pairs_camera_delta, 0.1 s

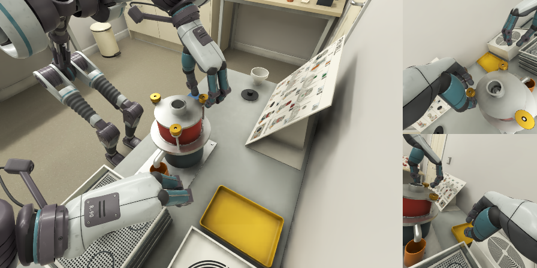R -64 123 364, 36 30 88, 89 -39 -23, 15, tips 21 40 153, 30 76 154, 6 75 154. L 5 -105 499, -1 64 77, -75 -51 42, 36, tips 22 -29 153, 34 -86 154, 9 -86 154. Base. Camera 540, 1 -63 -77

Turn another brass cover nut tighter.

R: position x=+0 y=+0 z=+0 grip=+1 thumb thumb_x=+0 thumb_y=+0 thumb_z=+0 index index_x=+0 index_y=+0 index_z=+0 middle middle_x=+0 middle_y=+0 middle_z=+0 | L: position x=+0 y=+0 z=+0 rotation rx=+0.6 ry=-3.8 rz=-4.9 grip=-6 thumb thumb_x=+0 thumb_y=-3 thumb_z=+0 index index_x=+0 index_y=+4 index_z=+0 middle middle_x=+0 middle_y=+4 middle_z=+0 | base forward=+0 left=+0 turn_left=+0.0
